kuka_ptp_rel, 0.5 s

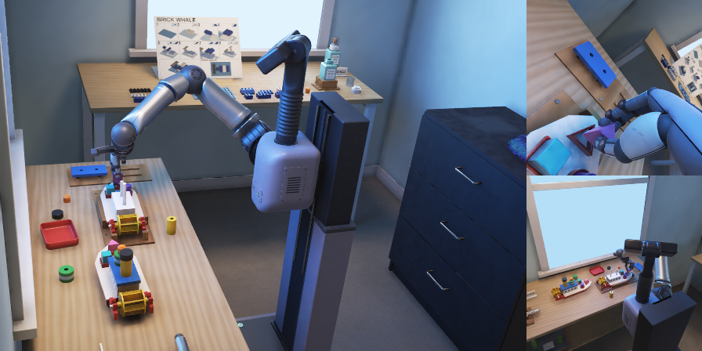R joints 134 30 35 95 102 90 -47, 504 -237 93, -3 1 -100, -2 -100 -1, 12, tips 12 24 104, 21 47 106, 5 51 105, -8 36 47. Torso joints 624. Base. Camera 757 1561 1063, -34 -82 -46, -94 33 11

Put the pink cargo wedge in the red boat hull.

PTP_REL {A1 -0.07, A2 -0.05, A3 0.00, A4 0.03, A5 0.01, A6 -0.06, A7 0.11}
GRIP(0.0)
